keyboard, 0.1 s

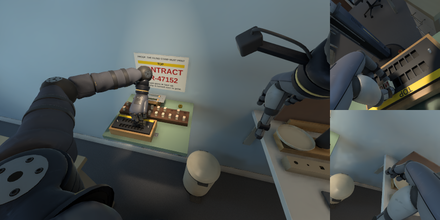R 227 223 217, 0 100 0, 52 0 85, 96, tips 15 -12 123, 21 106 124, 4 106 125, -13 107 122, -28 104 102. L -131 485 438, 0 100 -1, 24 1 97, 3, tips 16 -34 125, 16 -59 126, 7 -44 67, -10 -41 60, -21 -41 54. Camera 1352, 0 69 73, 100 0 0

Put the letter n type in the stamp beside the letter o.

L> x3 thumb 0 1 1
